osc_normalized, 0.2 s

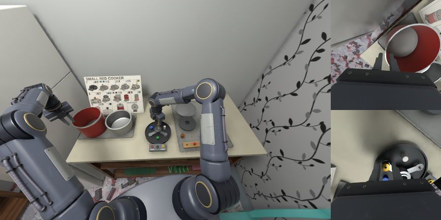R 525 -85 852, 0 0 -100, -90 -45 0, 32. L 578 438 965, -1 0 -100, 55 -83 0, 18. Base. Head -14 47. Camera 51 -18 1504, 66 -17 -74, -25 -97 0

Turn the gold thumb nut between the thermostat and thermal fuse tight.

[-0.002, -0.004, 0.002, 0.000, 0.002, 0.635, 0.42, 0.000, 0.000, 0.000, 0.000, 0.000, 0.000, 0.67, 0.000, 0.000, 0.000, 0.000, 0.000]
